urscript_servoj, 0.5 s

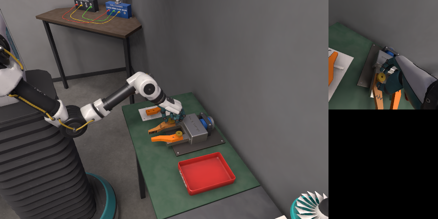R joints 24 0 90 -12 -79 20, 560 -269 77, 0 1 -100, 93 -37 0, 33, tips 15 23 124, 24 71 125, 6 71 125, -10 41 65, -21 39 59. Torso joints 441. Base. Camera 181 -894 751, 37 67 -65, 88 -47 1
servoj([0.4211, 0.0068, 1.5773, -0.2120, -1.3862, 0.3511])
rq_move(168)
set_thumb([0.015, 0.023, 0.124])
set_index([0.024, 0.071, 0.125])
set_middle([0.006, 0.071, 0.125])
set_ring([-0.010, 0.041, 0.065])
set_little([-0.021, 0.039, 0.059])
set_torso([0.441])
set_base([0.000, 0.000, 0.0000])

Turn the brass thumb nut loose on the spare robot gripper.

servoj([0.6858, -0.1349, 1.0391, -0.7586, -1.7191, 1.5064])
set_ring([-0.010, 0.040, 0.065])
set_base([0.000, 0.000, -0.0001])
